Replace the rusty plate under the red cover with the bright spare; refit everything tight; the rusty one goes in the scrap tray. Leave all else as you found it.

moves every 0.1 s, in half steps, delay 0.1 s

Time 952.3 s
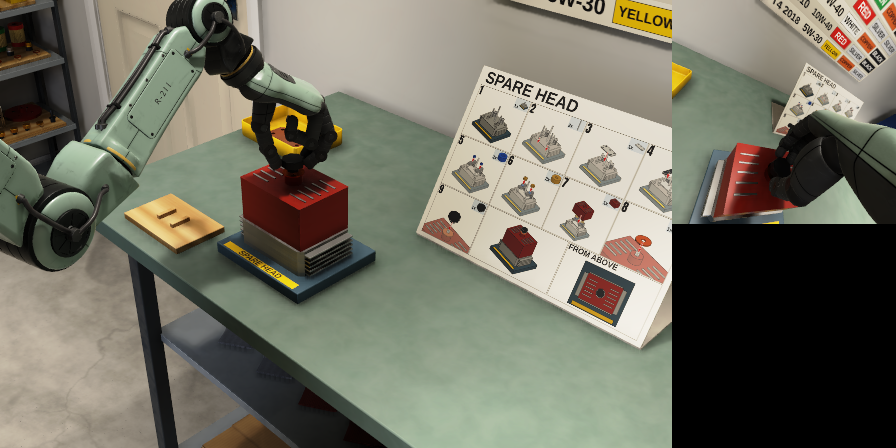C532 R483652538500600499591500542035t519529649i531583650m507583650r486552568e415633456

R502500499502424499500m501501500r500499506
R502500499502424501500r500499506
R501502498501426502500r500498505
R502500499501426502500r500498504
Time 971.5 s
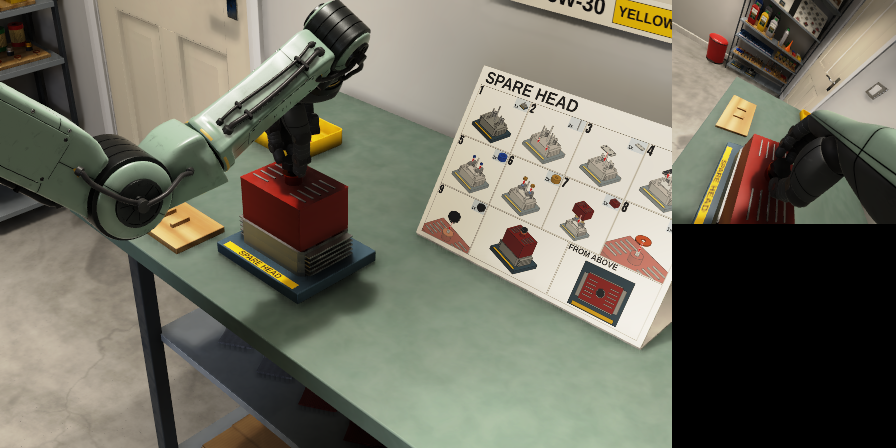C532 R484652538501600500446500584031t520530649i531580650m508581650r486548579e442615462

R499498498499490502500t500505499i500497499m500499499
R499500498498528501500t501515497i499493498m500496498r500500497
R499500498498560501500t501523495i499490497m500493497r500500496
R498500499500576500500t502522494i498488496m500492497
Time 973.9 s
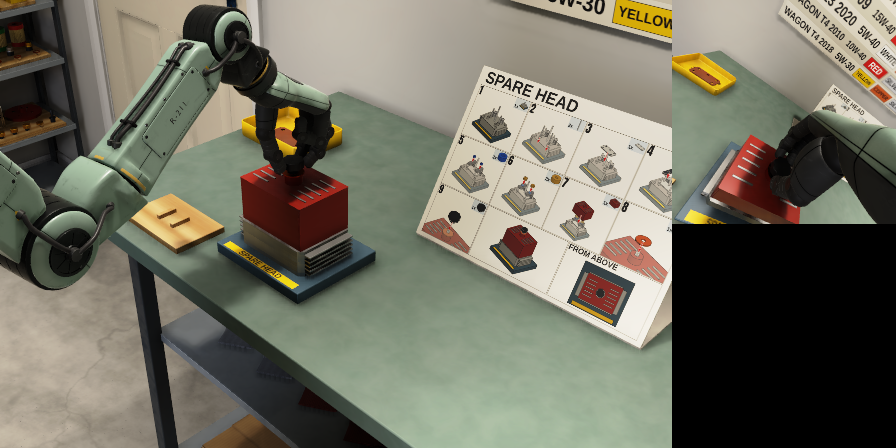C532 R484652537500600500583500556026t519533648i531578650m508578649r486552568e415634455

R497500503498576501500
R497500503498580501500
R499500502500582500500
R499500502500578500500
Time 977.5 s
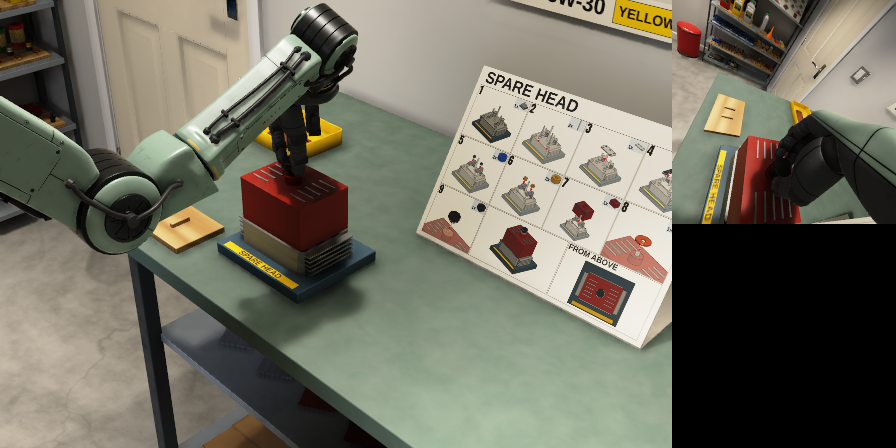C532 R484653537500600500490500599026t516533648i531578649m508579649r486549574e431627454

R498498501502562499500r500501497
R500498500501530498500
Rt511524493r500501497
hold
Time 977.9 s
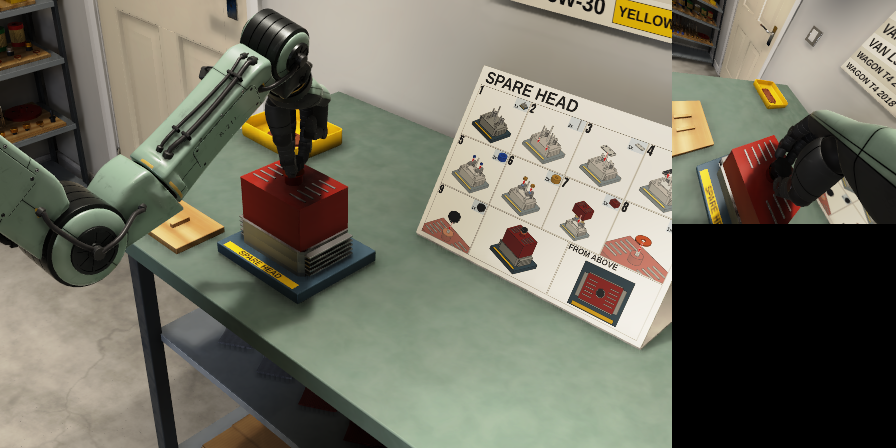C532 R484653537500600501525499597025t514534648i532577649m509579649r486550571e425631452

Rt513524493r500501497
hold
hold
R500496500
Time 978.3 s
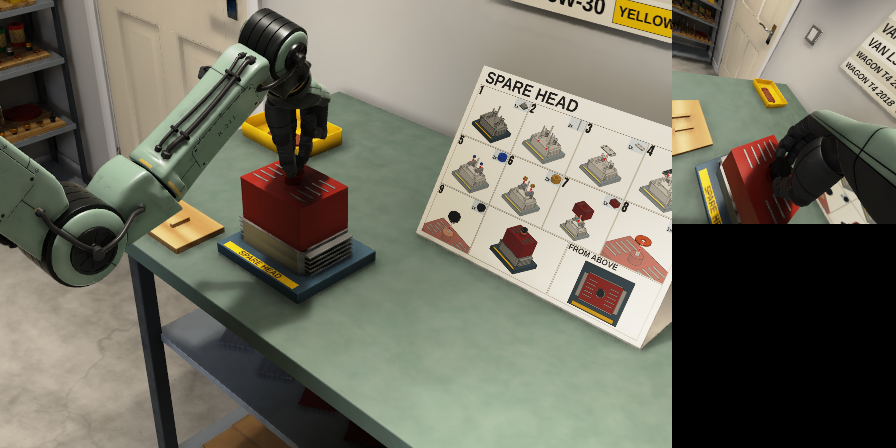C532 R484653537500600500525499597026t515533648i532578649m509579649r486551568e425631452

Rt513524493m499489496r500501500
hold
hold
R498498501500534500500t513525492i497489497
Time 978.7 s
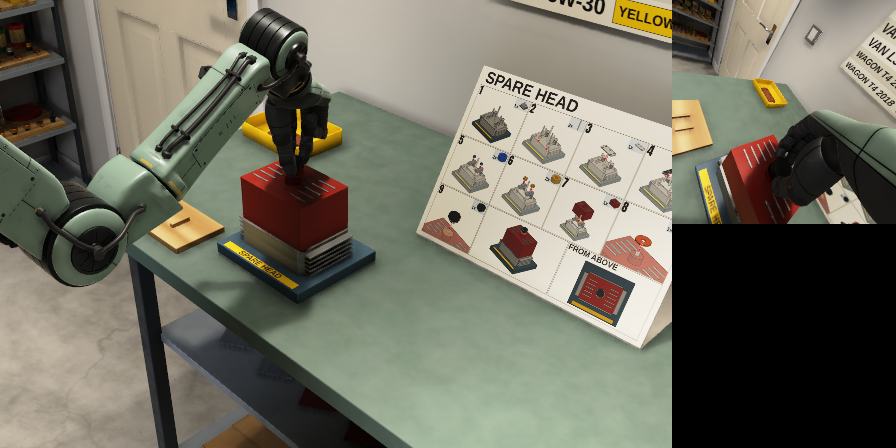C532 R484653537500600500525500597026t516533648i532578649m508578649r486552568e425631452

R498498501498566501500
R496498501498578501500
R496498501500578500500
R498498501499558498500t514525492m499489496
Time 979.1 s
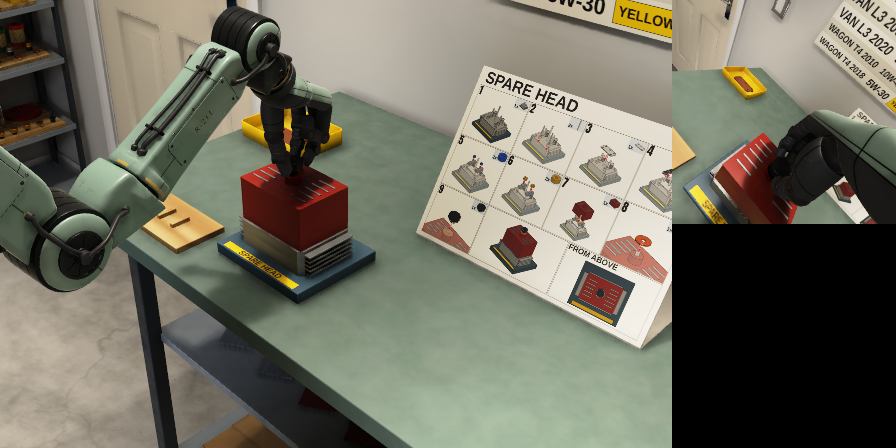C532 R484652537499600500565500576025t516534648i531578649m508579649r486552568e418634453

R500498500499528498500
hold
hold
R503498497500508500500t507523493m500487495
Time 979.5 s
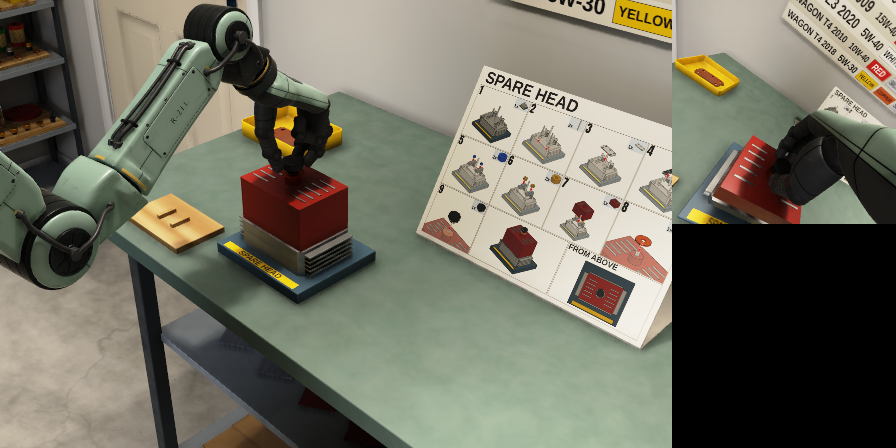C532 R483652538500600500578500563025t523534648i531577649m507580649r486552568e416634454

R501500498500536500500
R501500498498564501500
R501500498498576501500t505522493
R502500493498580499500t500519494i498492497m499485494
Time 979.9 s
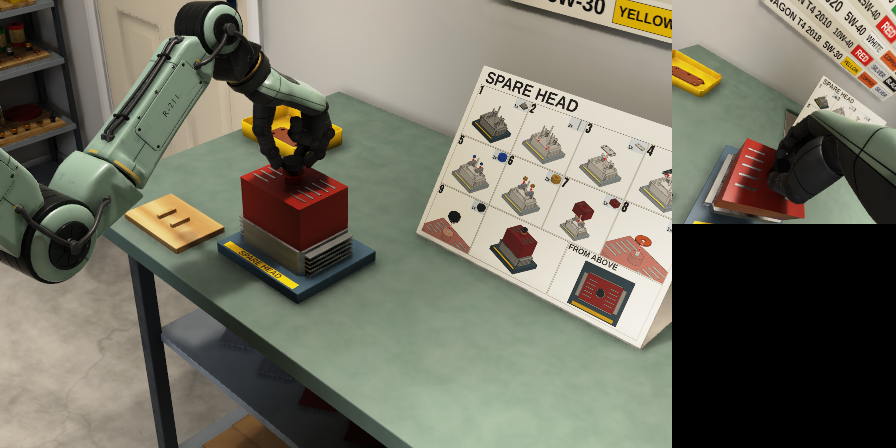C532 R483652539499600501593500536021t528538648i530575649m508581650r486552568e414632460

R501500489498584499500t496515495i499494498m499483494
R500500485498586501500t494512496i499496499m499483493
R500500484496562501500t494514496i499495499m499480493
R496502485496526501500
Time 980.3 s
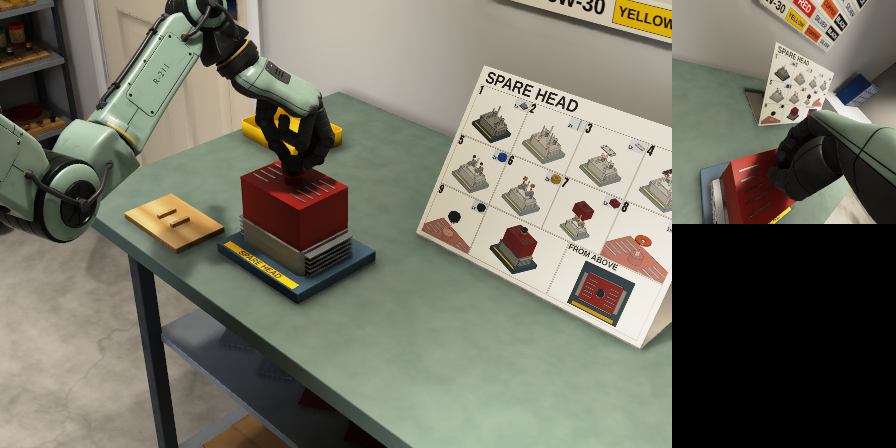C532 R484652540500600502597500477015t528541647i530570648m509581650r486552568e415624471

Rt495518494i499496499m499484495
R495502481
Rt496518494i500495499m499485495
Rt498508498i500498499m499493498
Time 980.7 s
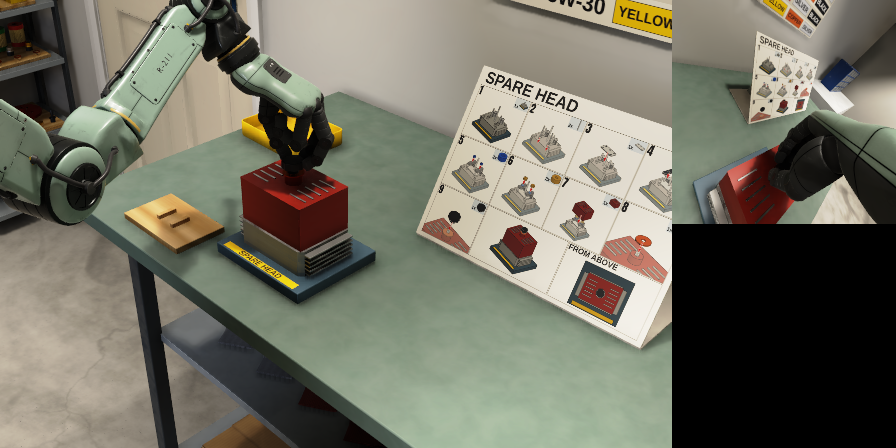C532 R484652540501600501596500473015t527541647i530570648m510582651r486552568e415624471

Rt500499500i499500500m499500500
Ri499501500
Rt499499500i499501500m500500499
Rt498499500m500500499
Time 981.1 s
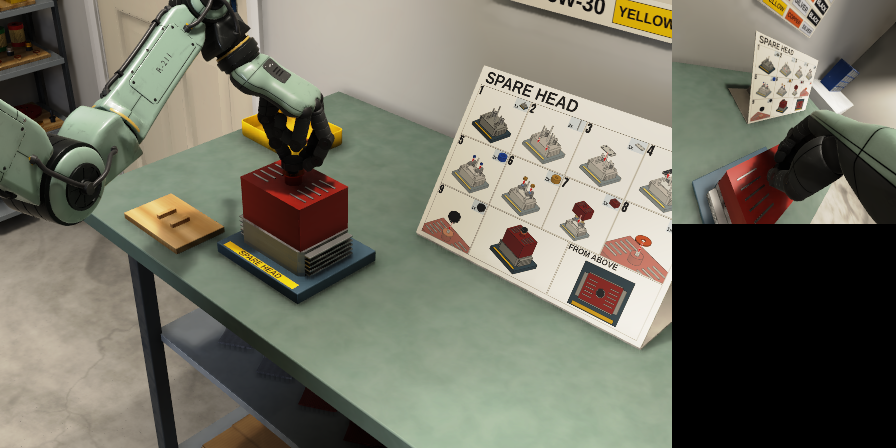C532 R484652540501600501596500472018t528540648i530571648m509583651r486552568e415624471

Rt498498500i499502500m500501500
Rt495493500i499506500m500505500r500499502
Rt491486500i499512500m499508499r500498506
Rt488481500i499518500m499509499r500497508
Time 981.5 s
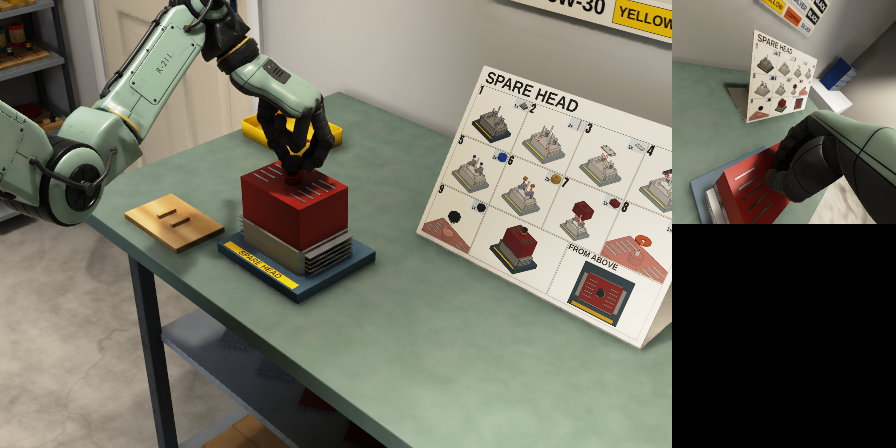C532 R484652538500600501596500471029t528534648i530578649m509586651r486551569e415624471

Rt489481500i500518500m499507500r500498508
Rt497492501i501508501r500499506
Rt501500501i501501501m500500501r500500504
R498486501i501497501m500499500
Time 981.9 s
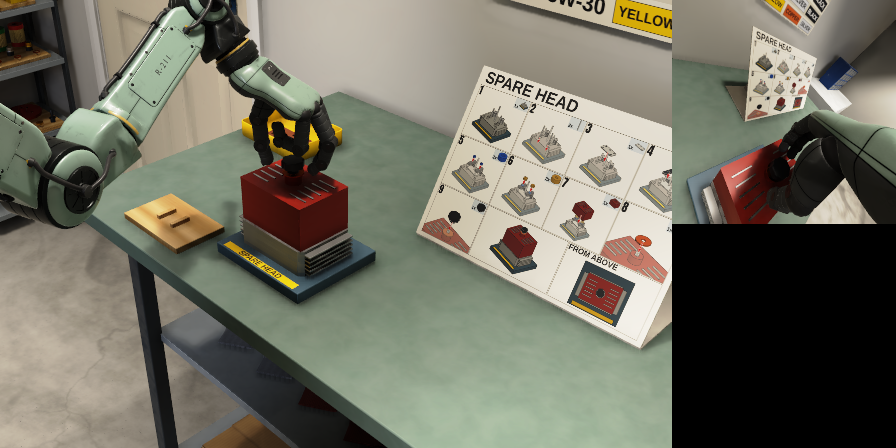C532 R484652537500600500596500471060t517515648i530596649m508594650r486548577e415624471

R498464501t502502500i500499500m500500499
R501452496500492500500t501497500i500504500m500504499
R502450491500480500500t500492500i500508500m500508500
R502454483500470500500t500489500i500511500m500510500
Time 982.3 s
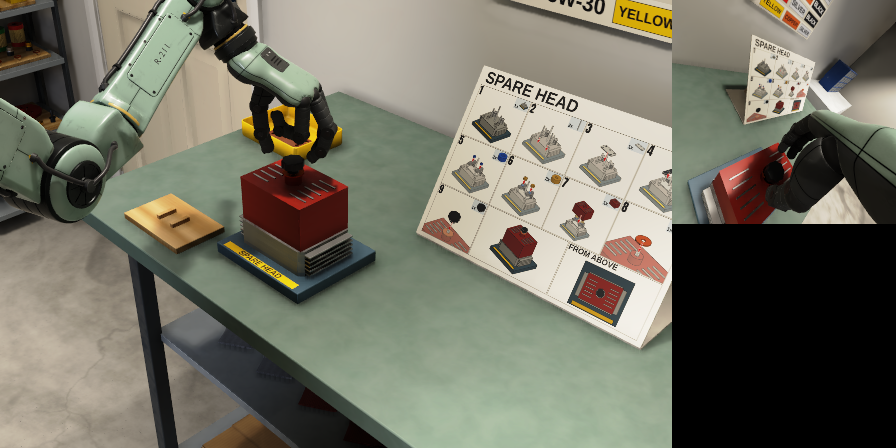C532 R484644537500600500597500476059t520517649i530595650m508595649r486549579e416624471

R504456474500468500500t500488500i500511500m500511500
R506458469498468501500t500489500i500511500m500511500
R506462467498466501500t500489500i500511500m500512500
R505462465500466500500t500489500i500511500m500511500
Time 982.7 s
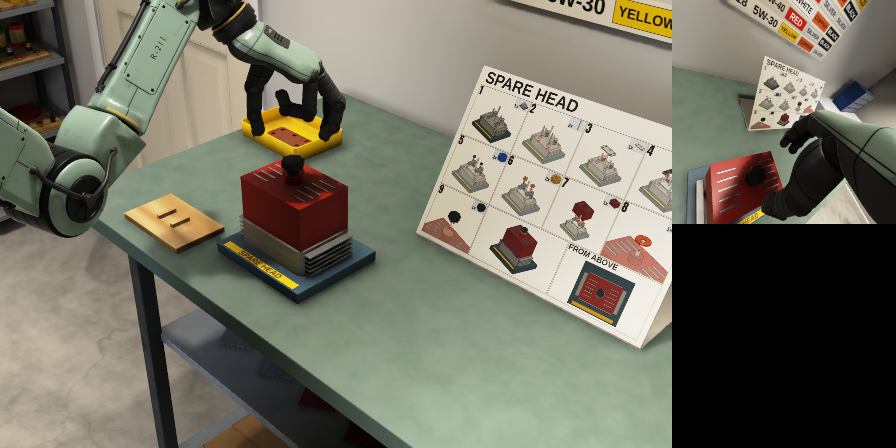C532 R484634532500600500600500501087t519503649i531609650m508609650r486549579e418627466

R505464464500468500500t500489500i500511500m500511500
R507464463500468500500t500489498i500510499m500511500
R507466463501468502500
R506472461501470502500t500496499i500503499
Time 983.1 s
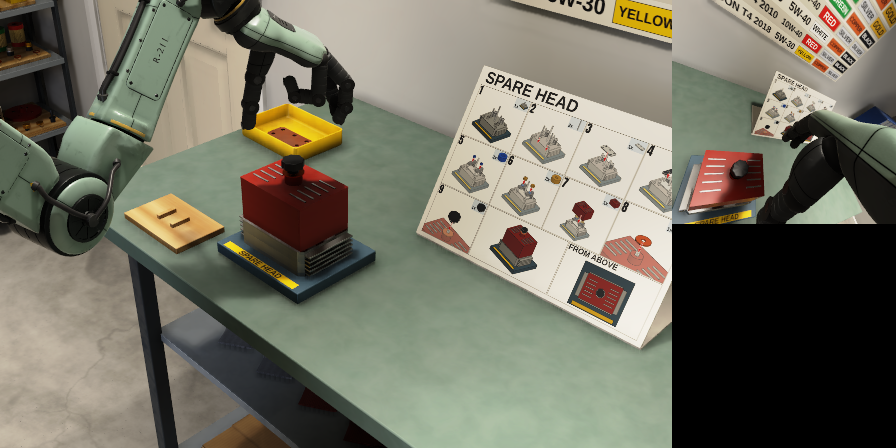C532 R486626524501600500596499527114t519490648i531623650m508623650r486549579e421629461

R507482463500472500500
R503496472498478501500
R502510485499484502500
R501510496501492502500
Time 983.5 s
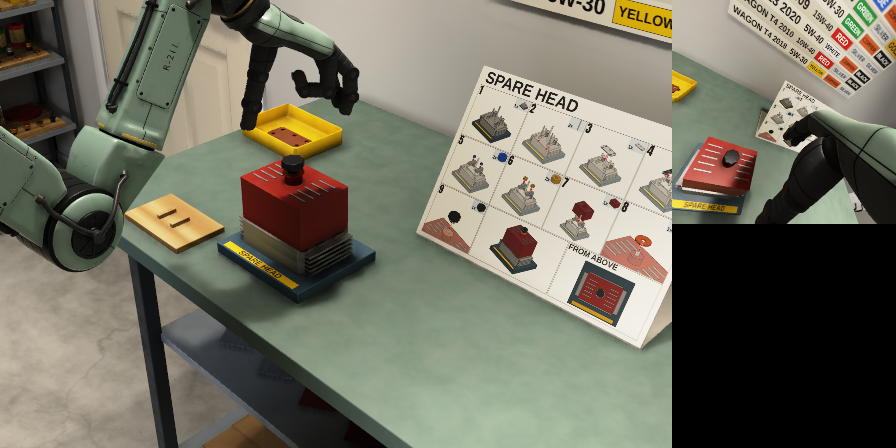C532 R487624516500600500589500545115t519487647i531625649m508625650r486549579e423630456

R500504500500498500500
hold
hold
hold
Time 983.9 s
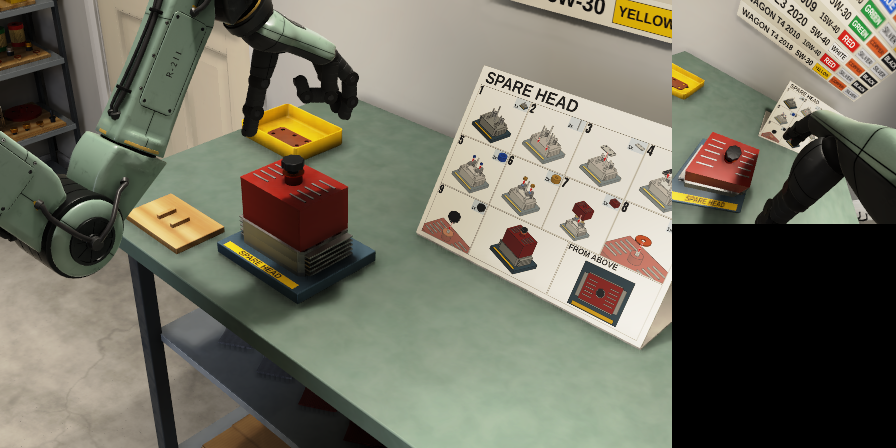C532 R487625516500600500588500547115t519487647i531625649m508625650r486549579e423631455

hold
R500502500
hold
hold
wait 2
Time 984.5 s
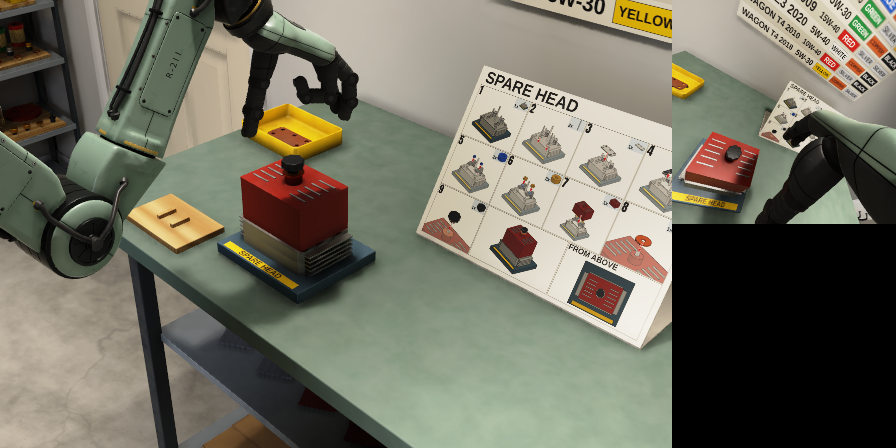C532 R487625516500600500588500547115t519487647i531625649m508625650r486549579e423631455

hold
hold
hold
hold
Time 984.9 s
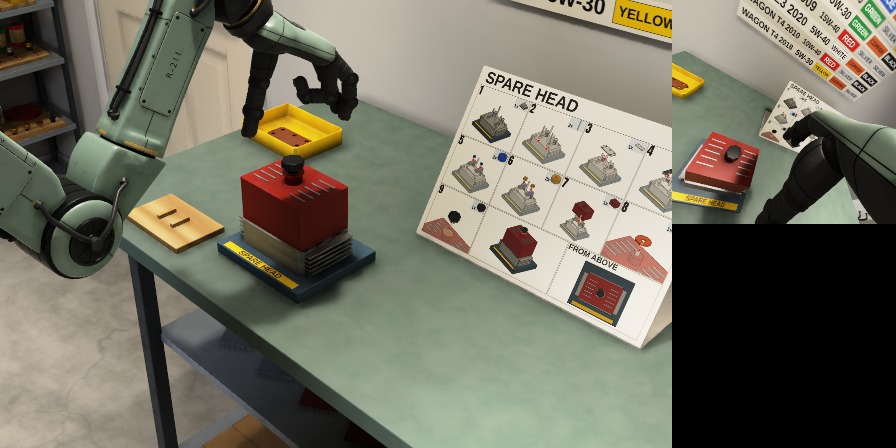C532 R487625516500600500588500547115t519487647i531625649m508625650r486549579e423631455

hold
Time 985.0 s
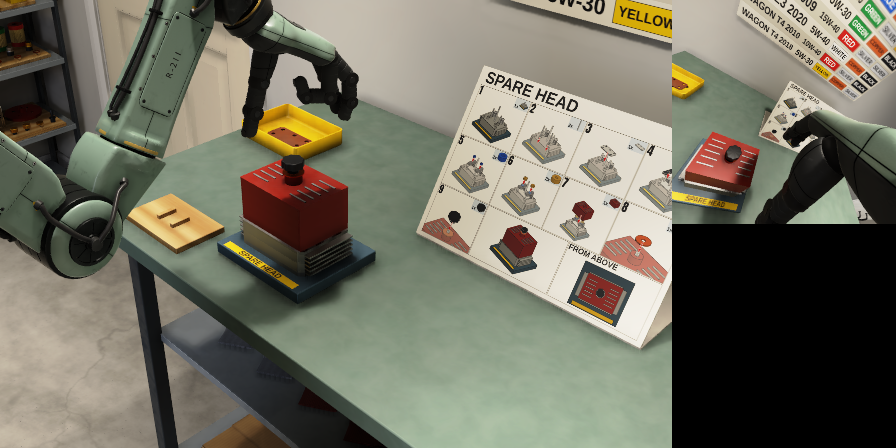C532 R487625516500600500588500547115t519487647i531625649m508625650r486549579e423631455

hold
hold
hold
hold
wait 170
done
